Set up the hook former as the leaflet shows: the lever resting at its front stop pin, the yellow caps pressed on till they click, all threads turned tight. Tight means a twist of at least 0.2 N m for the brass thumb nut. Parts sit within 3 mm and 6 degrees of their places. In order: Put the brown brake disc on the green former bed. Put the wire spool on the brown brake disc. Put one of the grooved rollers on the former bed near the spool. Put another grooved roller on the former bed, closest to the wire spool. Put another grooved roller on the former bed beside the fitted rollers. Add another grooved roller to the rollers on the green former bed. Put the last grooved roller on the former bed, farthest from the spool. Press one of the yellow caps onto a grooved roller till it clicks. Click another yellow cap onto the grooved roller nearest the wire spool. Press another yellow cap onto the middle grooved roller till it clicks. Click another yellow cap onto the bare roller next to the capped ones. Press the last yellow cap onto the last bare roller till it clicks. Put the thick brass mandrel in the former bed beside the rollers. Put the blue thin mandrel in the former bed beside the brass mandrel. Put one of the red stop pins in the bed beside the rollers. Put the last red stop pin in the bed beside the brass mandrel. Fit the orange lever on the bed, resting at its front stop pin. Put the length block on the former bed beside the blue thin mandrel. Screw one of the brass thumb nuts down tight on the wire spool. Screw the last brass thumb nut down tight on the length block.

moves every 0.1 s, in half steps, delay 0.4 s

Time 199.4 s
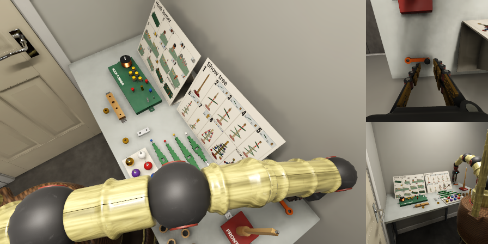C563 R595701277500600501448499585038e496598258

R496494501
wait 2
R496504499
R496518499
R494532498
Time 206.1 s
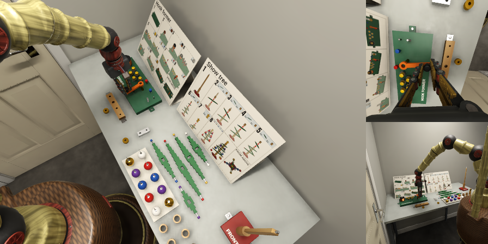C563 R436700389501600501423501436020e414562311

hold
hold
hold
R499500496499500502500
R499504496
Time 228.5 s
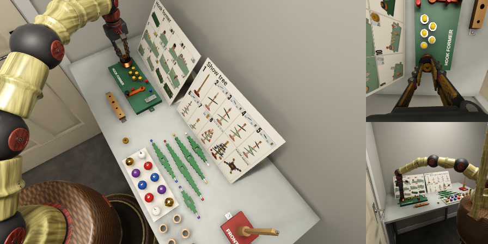C563 R426700442500600501410501457024e410598342

R500496500502614499500
R500496500502614499500
R502496501502612499500
R502496501502612499500
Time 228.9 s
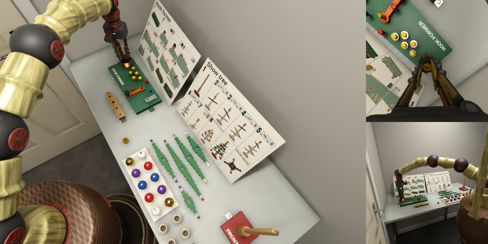C563 R426701442500600500407500537024e410598342

R502496499502614499500
R502496499502614499500
R502496499501614498500
R502496499501614498500
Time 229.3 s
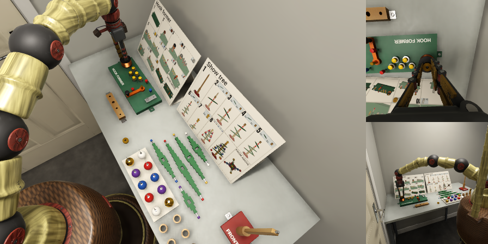C563 R426701442500600500463500593024e410598342

R502496499502612499500
R502496499502612499500
R502496499502614499500
R503496497501608498510
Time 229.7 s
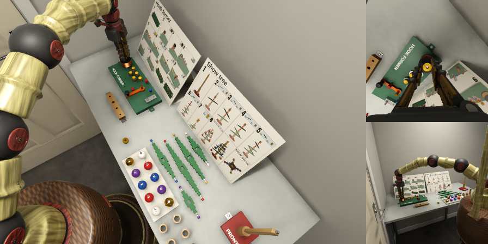C563 R426701442500600500544500590024e410598343

R503496497501570498509
R503496497501530498500
hold
hold
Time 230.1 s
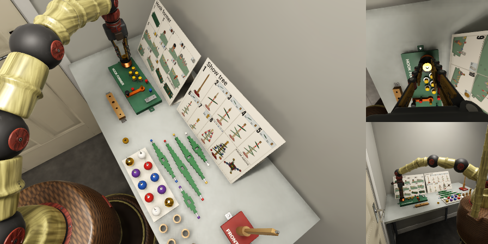C563 R426701442500600500596500529024e410598342

hold
hold
hold
hold
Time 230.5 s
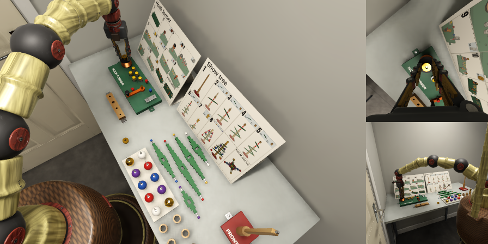C563 R427701442500600500600500507034e410598342

R501496496500452500500
R501496496500402500500
R499496496500380500500
R499494496500378500500
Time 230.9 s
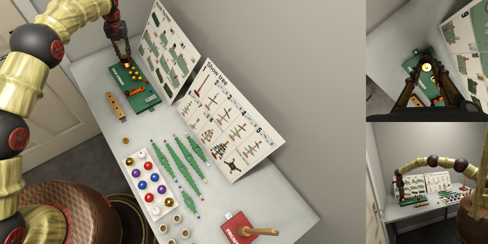C563 R426701442501600500600499507033e410598342

R499494496500378500500
R501494498499378502500
R501496496499380502500
R501496496500380500500
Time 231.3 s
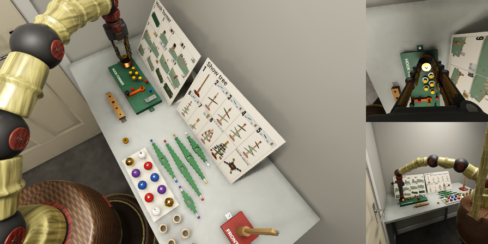C563 R426701442501600500574499567033e410598342

R499496496500378500500
R499494496500378500500
R499496496500378500500
R499496496500378500500
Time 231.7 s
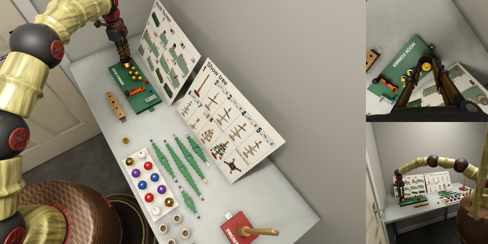C563 R426701442501600500495500600033e410598342

R499496496500378500500
R501496496500378500500
R501496496500378500500
R499496496500378500500
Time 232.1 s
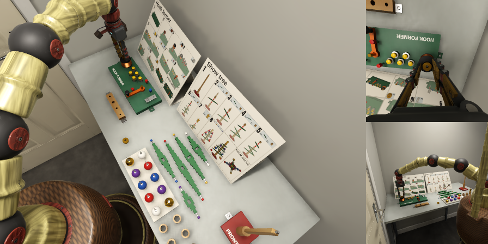C563 R426701442501600501419500559033e410597342

R499494498500380500500
R499496496500380500500
R499496496500378500500
R499496496500378500500
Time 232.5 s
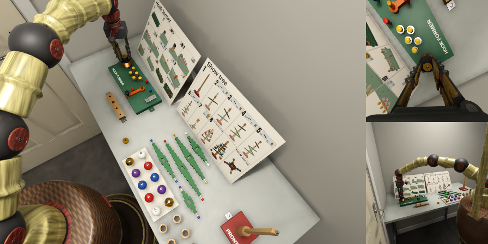C563 R426701442501600501403501474033e410597342

R501494496500378500500
R501496496500378500500
R499496496500378500500
R499496498500378500500
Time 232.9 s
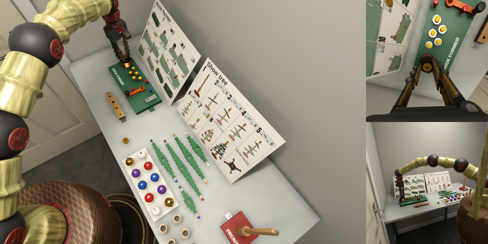C563 R426701442500600501459501409033e410597342

R499496498500378500500
R499496496500386500467
R499496496500420500500
R499496496500460500500
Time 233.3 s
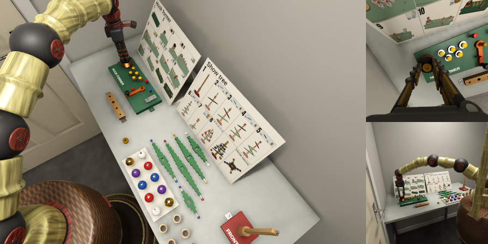C563 R426701442500600500545500411033e410598342

R499496496500486500500
hold
hold
hold
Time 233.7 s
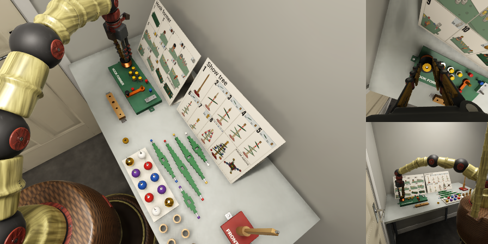C563 R426701442501600500591500460030e410598343

hold
R501496496502550501500
R501496496502598501500
R501496496500620500500
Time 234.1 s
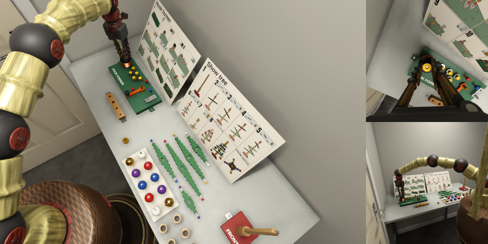C563 R426701442501600500593500463025e410598343

R499496496500622500500
R499496496500624500500
R499496496500624500500
R499496498500622500500
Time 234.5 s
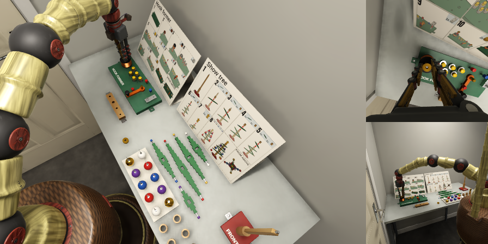C563 R426701442500600501567500426024e410598342

R499496498501622498500
R501496498501622498500
R501496498502622501500
R501496498502624501500
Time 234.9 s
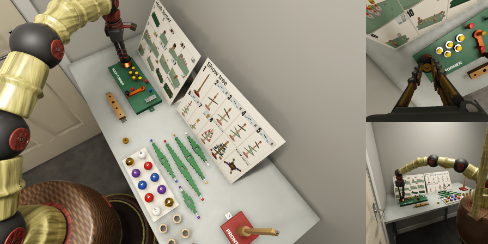C563 R426701442500600500484500401024e410598342

R500496500502624499500
R500496500501622498500
R502496501501622498500
R502496501502622499500
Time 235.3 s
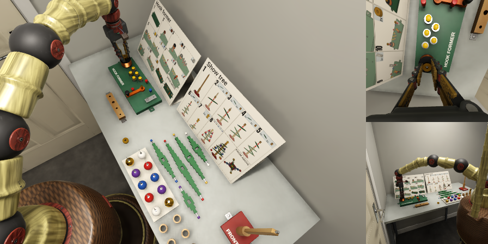C563 R426701442500600500413500450024e410598342

R502496499502622499500
R502496499502624499500
R502496499502624499500
R502496499501622498500
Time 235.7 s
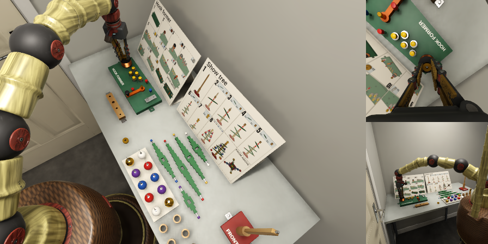C563 R426701442500600500407500537024e410598343

R502496499501622498500
R502496499501624498500
R503496497501624498500
R503496497501622498500
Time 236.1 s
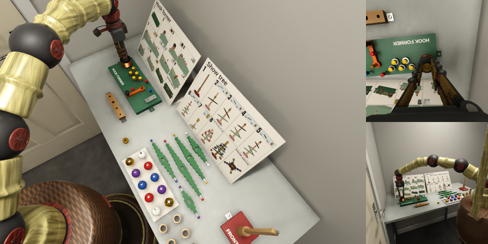C563 R426701442500600500471500596024e410598343

R503496497501622498500
R503496497501622498500
R503496497501616498510
R503496497501576498509
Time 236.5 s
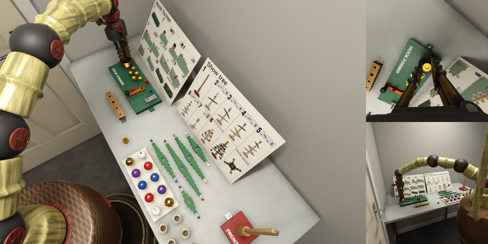C563 R426701442500600500556500583024e410598343

R501496496501532498500
R501496496501508498500
hold
hold
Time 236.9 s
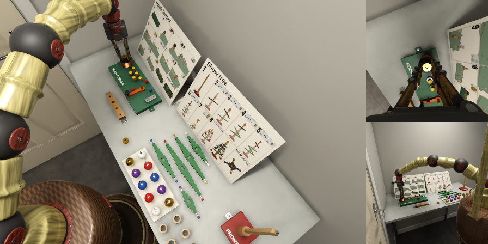C563 R426701442500600501599500514024e410598342

hold
hold
hold
R501496496500450500500
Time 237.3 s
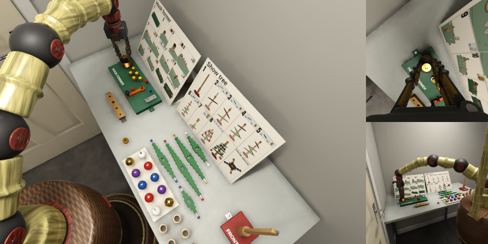C563 R426701442500600501600500506033e410597342

R501496496500402500500
R501496496500380500500
R499494496500378500500
R499494496500378500500
